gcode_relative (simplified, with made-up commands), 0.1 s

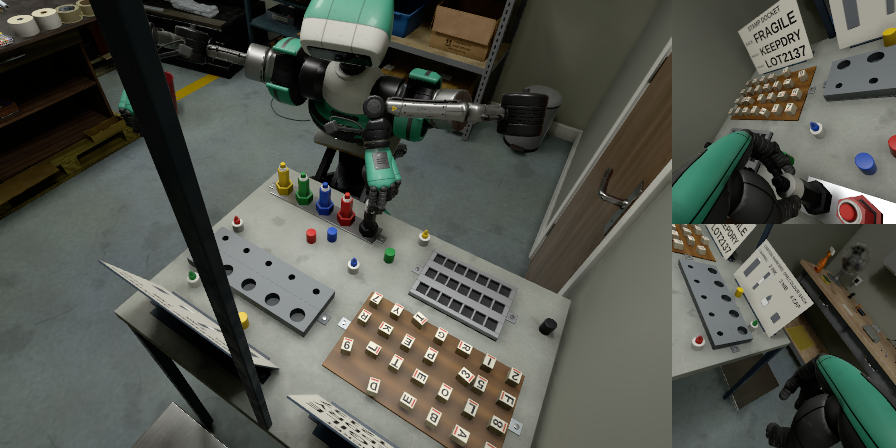R 549 -308 1063, 0 0 -100, 90 43 0, 17, tips 15 24 124, 15 69 125, 6 43 74, -10 40 66, -22 39 60. L 435 209 968, 0 0 -100, -79 -61 0, 20, tips 16 -29 124, 24 -64 125, 7 -64 125, -10 -40 61, -21 -39 55. Base. Camera 1084 399 1639, -61 -26 -75, -43 90 3

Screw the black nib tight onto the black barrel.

T1 G91 G1 X0.0 Y0.0 Z0.0 A0.0 B0.0 C0.0 S17.0
T2 G91 G1 X0.2 Y0.8 Z0.0 A-0.1 B0.1 C-11.4 S5.2
